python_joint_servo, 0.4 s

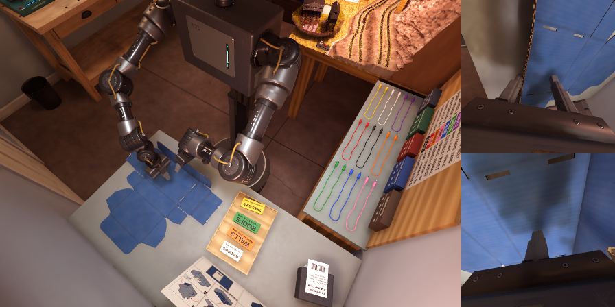R joints 67 6 -105 66 -52 -5 55, 520 -12 30, -1 27 -96, -100 -4 0, 0. L joints 65 16 -105 107 -53 -48 75, 440 30 81, 35 -25 -90, 93 3 36, 60. Torso joints 927. Base. Camera 663 536 1088, -36 -32 -88, -63 78 -3
right.servo_j([1.167, 0.110, -1.825, 1.149, -0.901, -0.093, 0.961])
right.gripper.move(0.000)
left.servo_j([1.139, 0.276, -1.840, 1.860, -0.932, -0.844, 1.315])
left.gripper.move(0.060)
torso.move(0.927)
base.move(0.000, 0.000, 0.000)

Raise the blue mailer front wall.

right.servo_j([1.161, 0.073, -1.834, 1.050, -0.891, -0.050, 0.918])
left.servo_j([1.201, 0.300, -1.849, 2.047, -1.154, -0.825, 1.601])
left.gripper.move(0.052)
